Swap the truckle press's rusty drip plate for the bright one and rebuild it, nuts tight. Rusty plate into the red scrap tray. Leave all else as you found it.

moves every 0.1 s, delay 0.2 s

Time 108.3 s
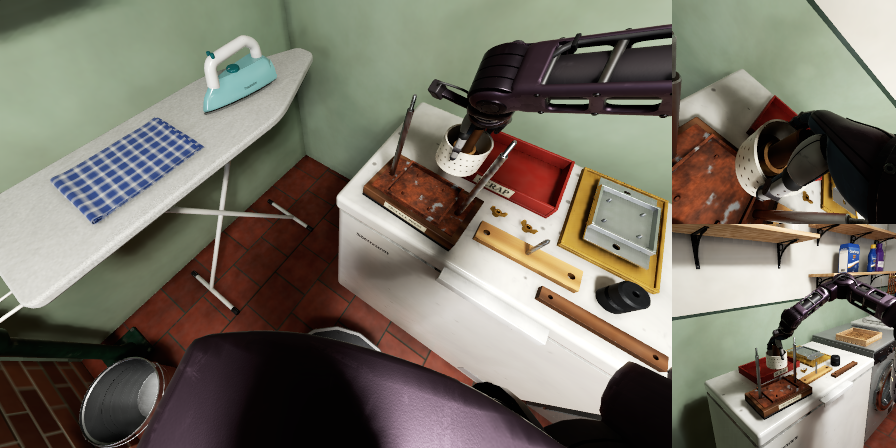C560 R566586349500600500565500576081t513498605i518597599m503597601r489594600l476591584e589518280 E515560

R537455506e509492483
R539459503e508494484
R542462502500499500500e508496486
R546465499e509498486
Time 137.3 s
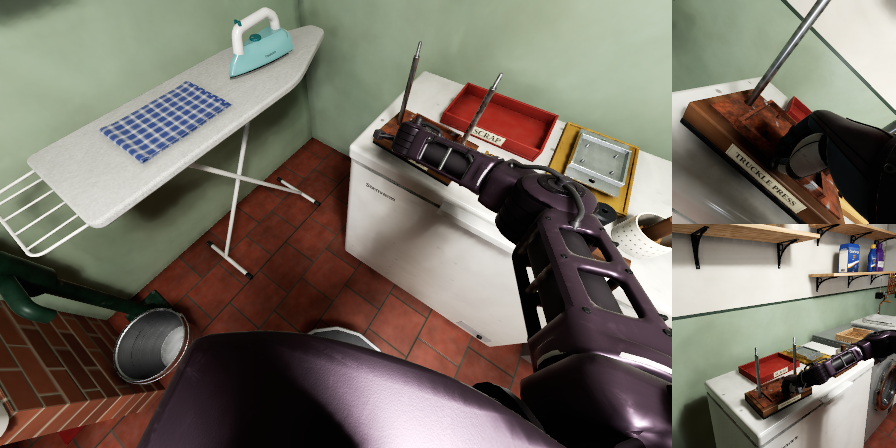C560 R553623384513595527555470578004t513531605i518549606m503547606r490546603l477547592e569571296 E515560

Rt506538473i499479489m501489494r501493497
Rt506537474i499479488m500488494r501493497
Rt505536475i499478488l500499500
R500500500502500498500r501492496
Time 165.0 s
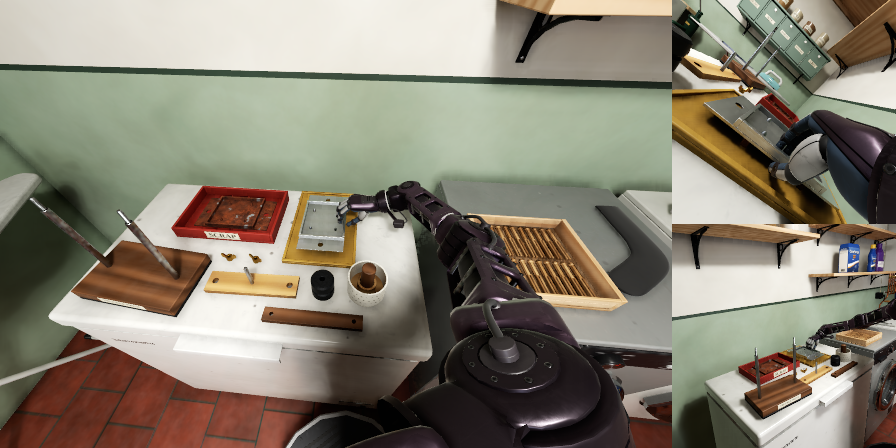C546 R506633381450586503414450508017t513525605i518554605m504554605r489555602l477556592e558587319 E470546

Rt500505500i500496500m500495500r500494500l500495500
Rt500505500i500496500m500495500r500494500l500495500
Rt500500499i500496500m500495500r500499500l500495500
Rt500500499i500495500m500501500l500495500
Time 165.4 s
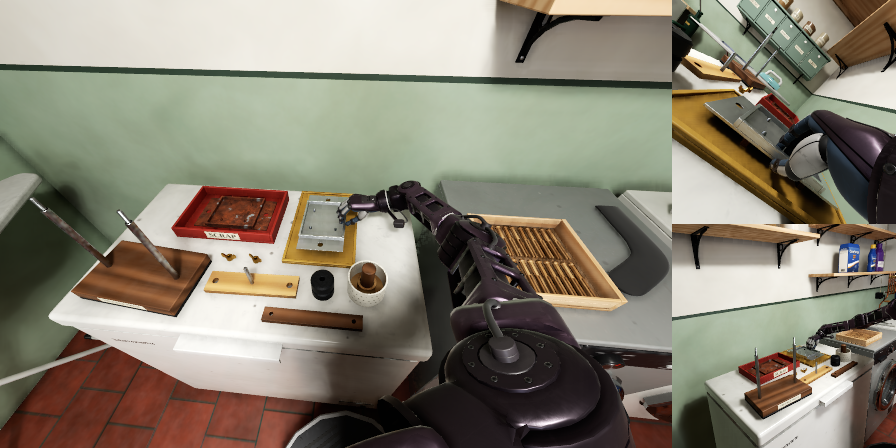C546 R506633381450586503414450508008t513529605i518550605m504549605r489550603l477550592e559587319 E470546

Rt502519493i499493497m500496498r501496498l500497500
Rt504535483i499485493m500492496r501494498
Rt505537480i499484491m500490495l501497499
Ri499483491r501494497
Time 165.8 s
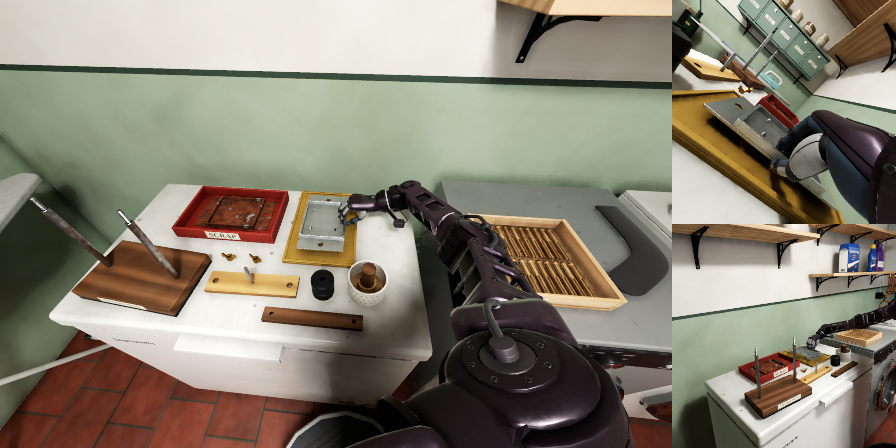C546 R506633381450586503414450508005t513529605i518546606m504547605r489548603l477545592e559587319 E470546

Rt505534480i498481490m501489494r501493497l501495498
Ri499480490m502488494
R500496499499501505500t505535478i499479489m502488493
R501492498500501509500
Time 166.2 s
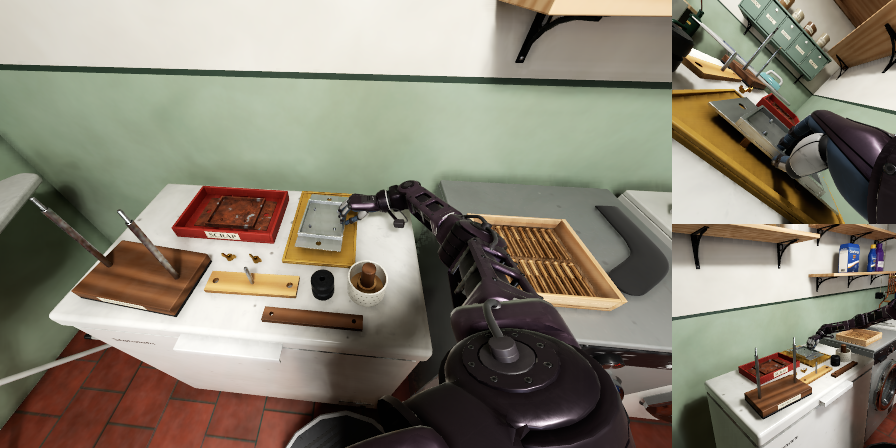C546 R506633381450587504414450507001t513534604i517547605m502547605r489548603l477545592e559587319 E470546

R501487498500501511500t504537476r501493497l500498499
R500484498501500509500i499477487m499487493
R499482498500500506500i499474486
R500481498i499472485m498487493r500498499
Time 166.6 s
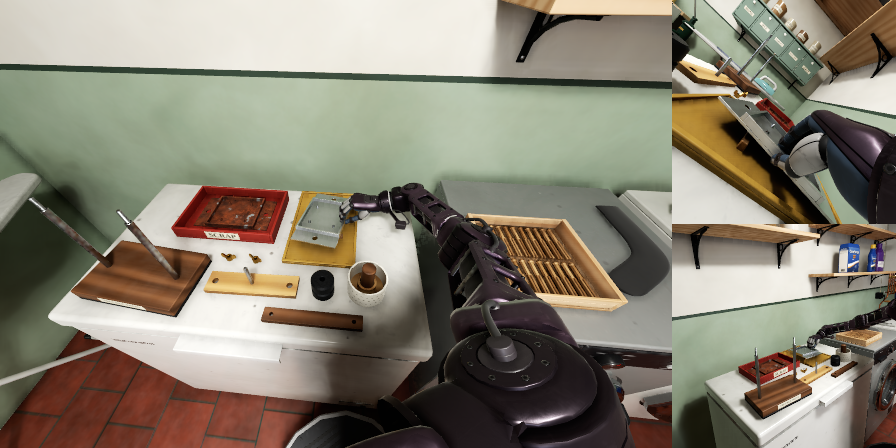C546 R506631380443582504418443508000t516535603i517549606m506547605r490545602l478541591e559588317 E470546

R500486498
R500493498501500501500t498535476
hold
hold
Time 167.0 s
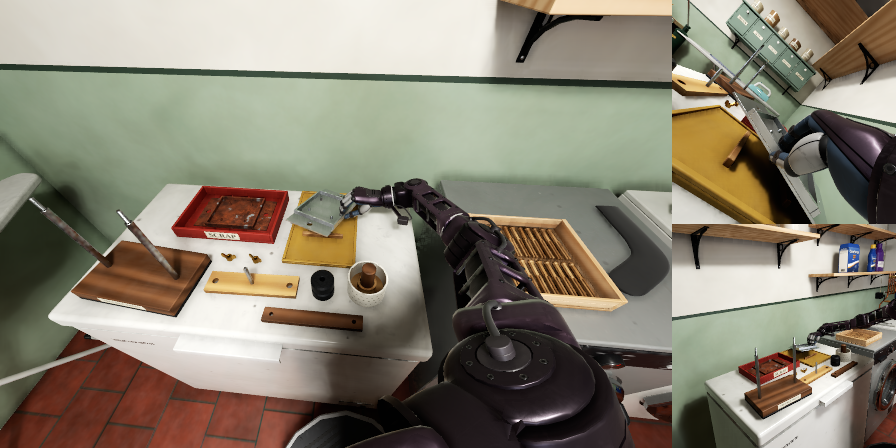C546 R506625380439579504421439508000t519536603i518550606m508546605r490542600l477542591e562587317 E470546

Rt497535477m497487493
hold
hold
Rt497534477i498472484m501490493
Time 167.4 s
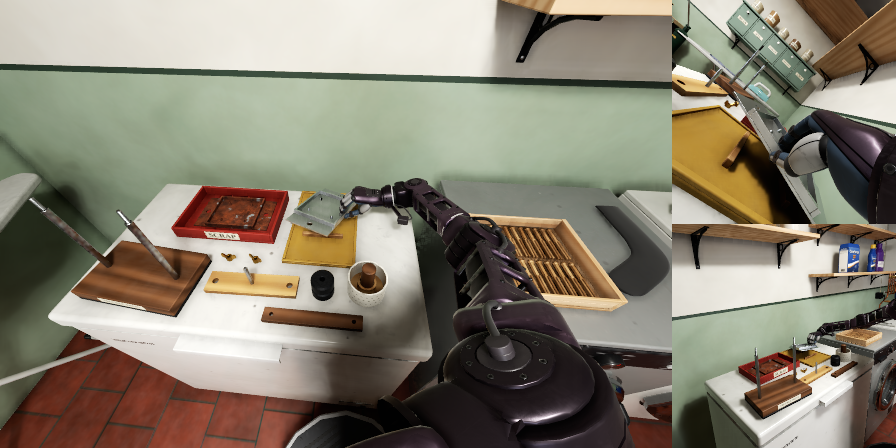C546 R506625380439579504421439508000t519536603i518550606m506545605r490543600l477542591e562587317 E470546

R500497498
R500496498t496534477
R500496498501500502500
hold
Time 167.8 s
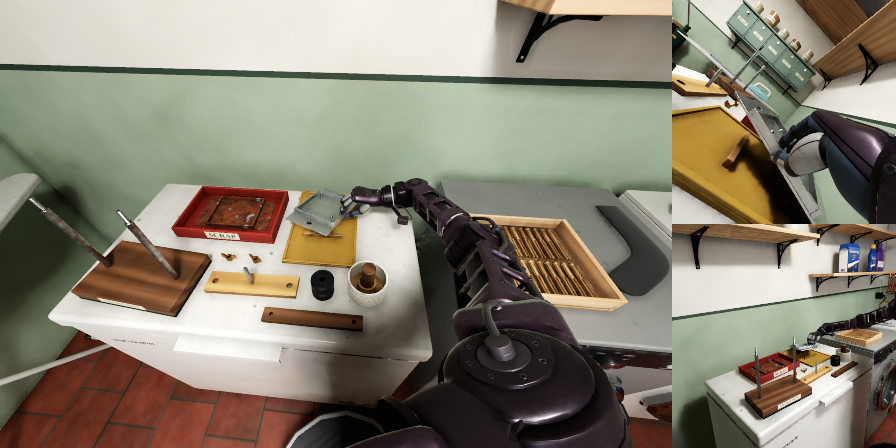C546 R506625380439579504421439508000t518536603i518550606m503544604r490543601l477542591e562587317 E470546

R500498498t495534478r500499500
hold
hold
R492490497500503499500
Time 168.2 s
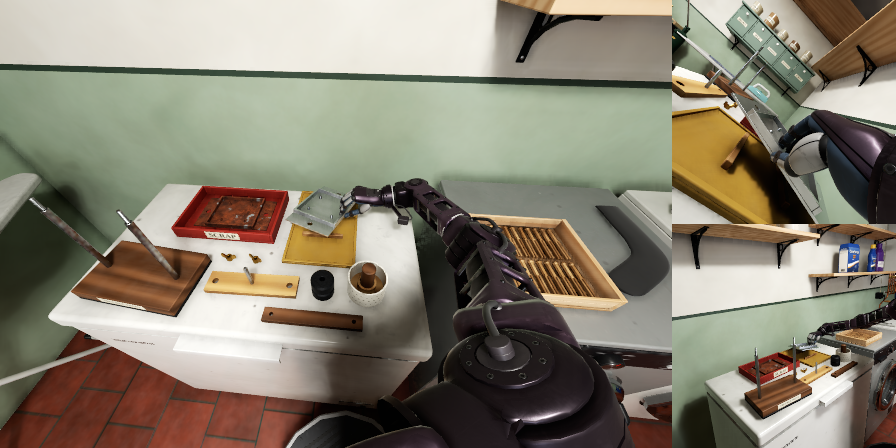C546 R506624380438579504422438508000t517536603i518550606m503545604r490543601l477542591e562587317 E470546

R484481496500507498500t494534478m501488493
R476472495501510498500
R472468495501512498500
R469465494500513498500
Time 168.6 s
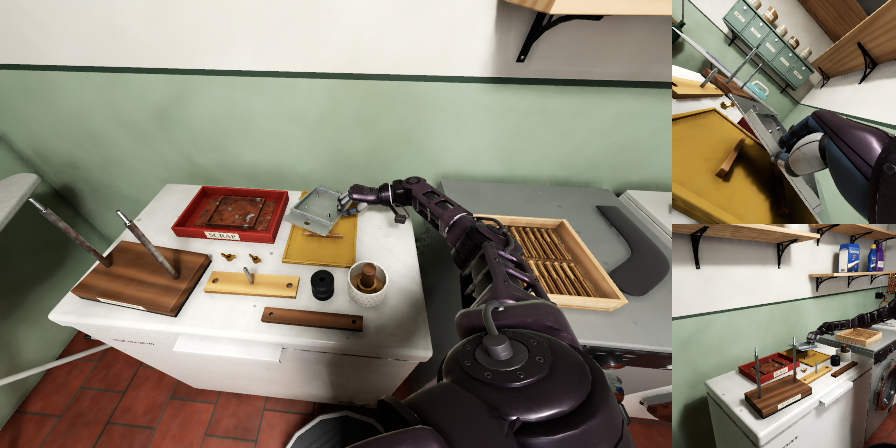C546 R503622380440580506421440511000t517536603i518550606m504546605r490544601l477542591e565586315 E470546

R469465494500514497500t495536476i497474485m496488493r501497499
R469465495500514497500
R470466495501513498500
R472468495501512498500t497535477m501486491r501494497
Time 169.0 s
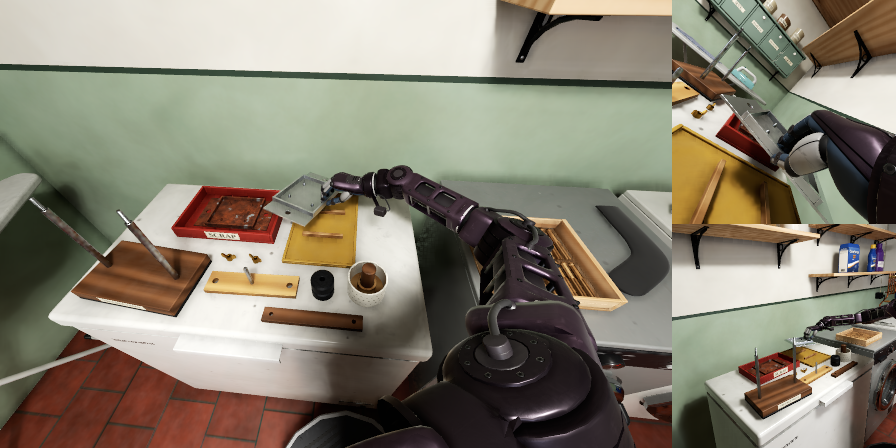C546 R492610379446583516421444525000t515535604i518549605m507547605r490545602l477542591e572579315 E470546

R474470495501511498500
R473470494500511499500
R471469493500512499500
R469467494500513498500
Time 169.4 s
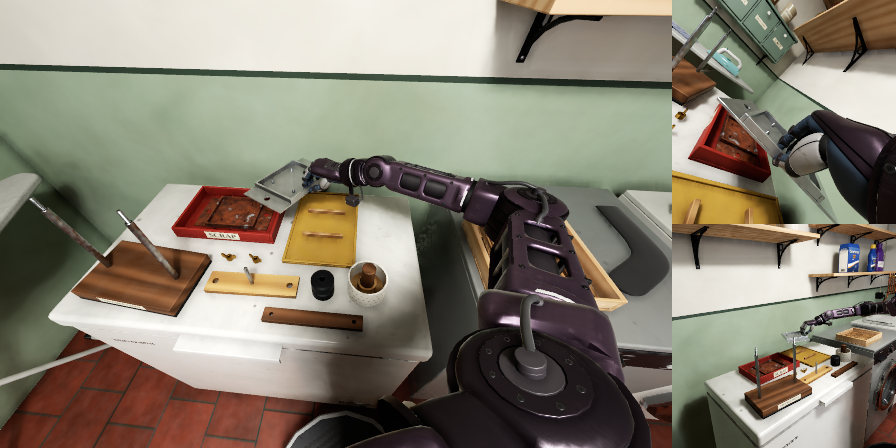C546 R481598378454585525424448538000t513535604i518549605m501547605r490546603l477542591e572567319 E470546

R469465496501514497500
R470465497501514497500
R470466496501514498500
R470466495501514498500t498534478i498473484m504485491
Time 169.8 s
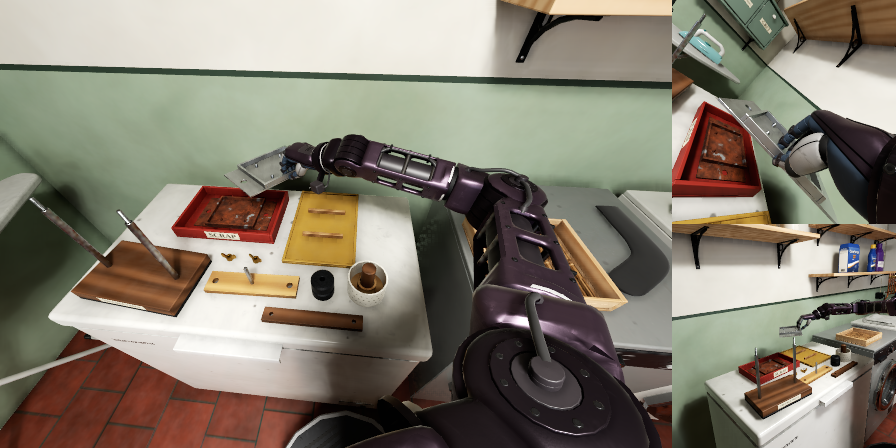C546 R469586376462587531429451551000t513535604i518549605m501546605r490546603l477542591e564565324 E470546

R469466494501513497500
R469466494501513497500e456479512
R469467495501513497500e457476509
R469466495501513497500e455470506
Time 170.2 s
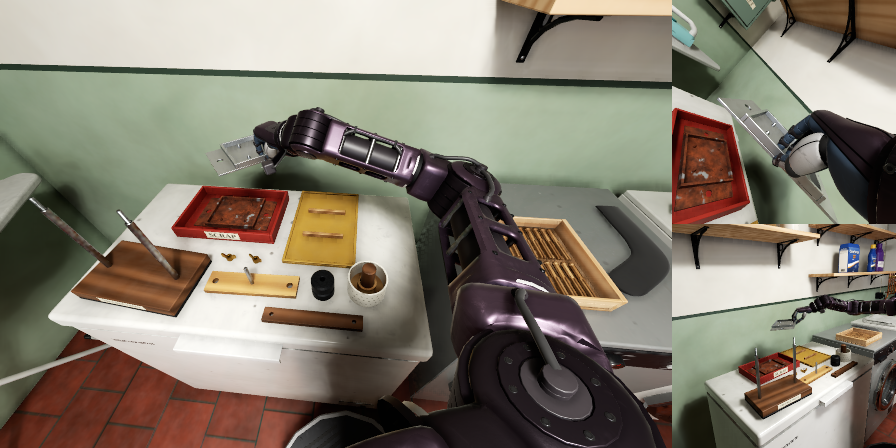C546 R456572375474589538439455565000t513535604i518549605m501546605r490546603l477542591e544561331 E470546

R469468495500513497500
R472470495501512497500
R477475495501510498500e468463496
R485482496501506499500e483464495
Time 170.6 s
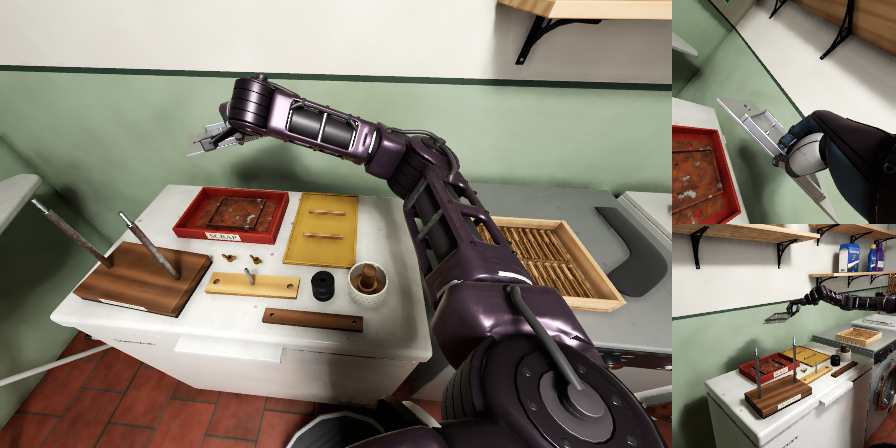C546 R446562374484590540449457574000t512535604i518549605m502547605r490547603l477542591e530554332 E470546

R495489497e493479497
R499496497501501500500e498496499
R500498499e499500500
Re500501500
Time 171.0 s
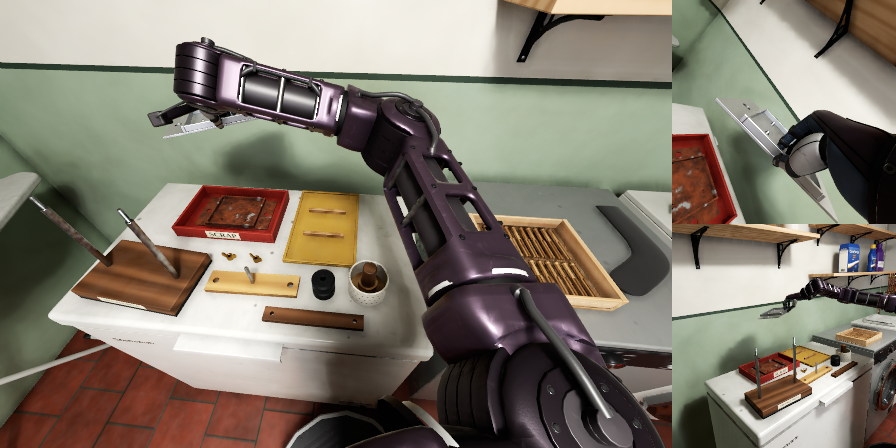C546 R440554374490590542455459579000t512535604i518549605m502547605r490547603l477542591e521541331 E470546

hold
Rt500534479m503484490
hold
B499504499
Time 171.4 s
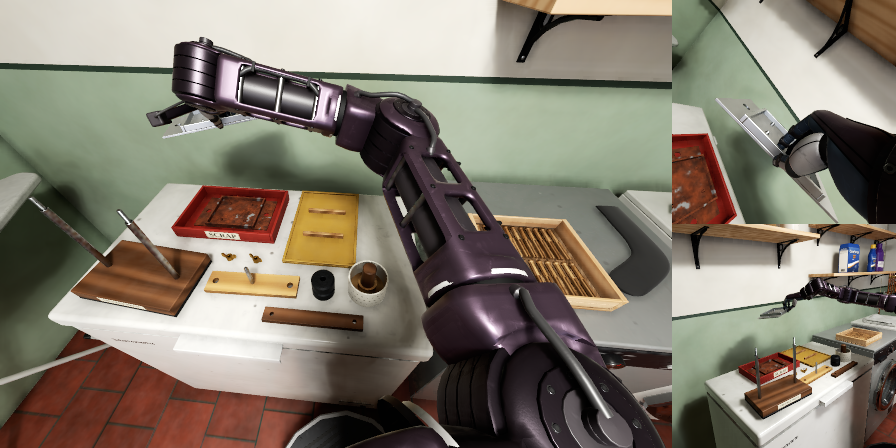C546 R440554374490590542456459579000t512535604i518549605m502547605r490547603l477542591e520541330 E470546

B498512497
R499498496502500499500 B497521494
B496530491
R497497496 B494537489
